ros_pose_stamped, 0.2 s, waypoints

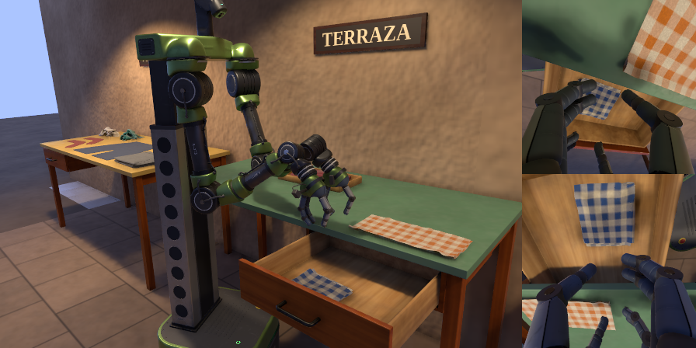R 505 -219 873, 12 -1 -99, -90 43 -12, 35, tips 0 -26 146, 12 25 146, -12 25 147. L 555 -106 873, 11 -5 -99, 99 -13 12, 35, tips 0 27 145, 12 -25 147, -12 -25 146. Base. Camera 761 -1368 1355, -35 90 -26, 94 35 -4
right_pose: {position: {x: 0.5049, y: -0.2189, z: 0.8731}, orientation: {x: -0.533, y: 0.844, z: -0.038, w: 0.049}}
right_gripper: {position: 0.0346}
right_thumb: {thumb_x: 0.0000, thumb_y: -0.0263, thumb_z: 0.1457}
right_index: {index_x: 0.0115, index_y: 0.0254, index_z: 0.1464}
right_middle: {middle_x: -0.0115, middle_y: 0.0255, middle_z: 0.1465}
left_pose: {position: {x: 0.5546, y: -0.1062, z: 0.8735}, orientation: {x: 0.750, y: 0.659, z: 0.026, w: 0.055}}
left_gripper: {position: 0.0348}
left_thumb: {thumb_x: 0.0000, thumb_y: 0.0267, thumb_z: 0.1454}
left_index: {index_x: 0.0115, index_y: -0.0252, index_z: 0.1465}
left_middle: {middle_x: -0.0115, middle_y: -0.0252, middle_z: 0.1462}
base: {forward: 0.0000, left: 0.0000, turn_left: 0.000}

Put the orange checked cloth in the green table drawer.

right_pose: {position: {x: 0.5625, y: -0.1348, z: 0.8720}, orientation: {x: -0.537, y: 0.842, z: -0.021, w: 0.039}}
right_gripper: {position: 0.0350}
right_thumb: {thumb_x: 0.0000, thumb_y: -0.0262, thumb_z: 0.1457}
right_index: {index_x: 0.0115, index_y: 0.0260, index_z: 0.1466}
right_middle: {middle_x: -0.0115, middle_y: 0.0265, middle_z: 0.1465}
left_pose: {position: {x: 0.6113, y: -0.0240, z: 0.8726}, orientation: {x: 0.748, y: 0.663, z: 0.019, w: 0.036}}
left_gripper: {position: 0.0358}
left_thumb: {thumb_x: 0.0000, thumb_y: 0.0271, thumb_z: 0.1453}
left_index: {index_x: 0.0115, index_y: -0.0261, index_z: 0.1466}
left_middle: {middle_x: -0.0115, middle_y: -0.0253, middle_z: 0.1461}
base: {forward: -0.0001, left: -0.0001, turn_left: -0.001}
